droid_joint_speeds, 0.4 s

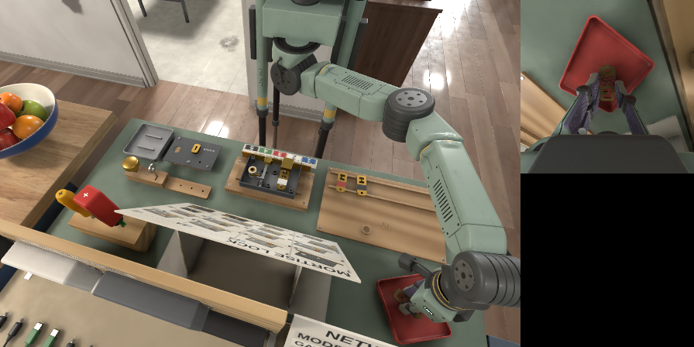R joints -62 103 92 53 79 96 132, 767 387 42, 0 0 -100, 84 -54 -1, 25. Torso joints 605. Base. Camera 931 109 687, -51 -17 -84, -28 96 -2

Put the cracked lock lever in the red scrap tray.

[-0.04, -0.05, 0.02, 0.08, 0.02, -0.06, -0.04, 0.87, 0.000, 0.000, 0.000, 0.000]
